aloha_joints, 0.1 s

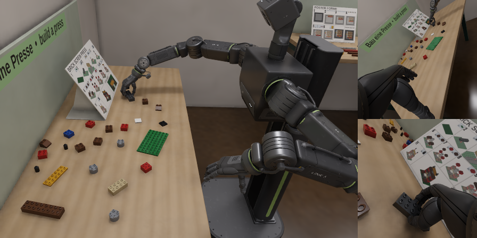R joints 83 47 -109 53 122 -35 -34, 655 -376 20, 0 -1 -100, 91 41 0, 27, tips 13 19 104, 20 59 105, 5 59 105, -8 33 53, -18 33 48. L joints 113 118 -95 122 107 -77 -30, 312 440 203, 0 0 -100, -82 57 0, 81, tips 13 10 103, 18 -89 104, 3 -90 105, -11 -90 102, -24 -88 86. Torso joints 616. Base. Camera 520 915 737, -10 -82 -56, -99 7 8
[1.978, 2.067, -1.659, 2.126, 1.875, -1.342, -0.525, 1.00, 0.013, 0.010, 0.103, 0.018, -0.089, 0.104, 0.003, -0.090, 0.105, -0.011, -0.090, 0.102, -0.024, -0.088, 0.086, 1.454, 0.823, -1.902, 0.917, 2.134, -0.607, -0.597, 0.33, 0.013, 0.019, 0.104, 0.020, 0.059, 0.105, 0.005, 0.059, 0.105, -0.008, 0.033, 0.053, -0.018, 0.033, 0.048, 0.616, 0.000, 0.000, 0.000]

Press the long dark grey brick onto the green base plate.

[1.978, 2.067, -1.659, 2.126, 1.875, -1.342, -0.526, 1.00, 0.013, 0.010, 0.103, 0.018, -0.089, 0.104, 0.003, -0.090, 0.105, -0.011, -0.090, 0.102, -0.024, -0.088, 0.086, 1.490, 0.839, -1.921, 0.966, 2.106, -0.613, -0.556, 0.15, 0.015, 0.039, 0.098, 0.019, 0.047, 0.103, 0.004, 0.048, 0.102, -0.008, 0.034, 0.052, -0.017, 0.034, 0.046, 0.616, 0.000, 0.000, 0.000]
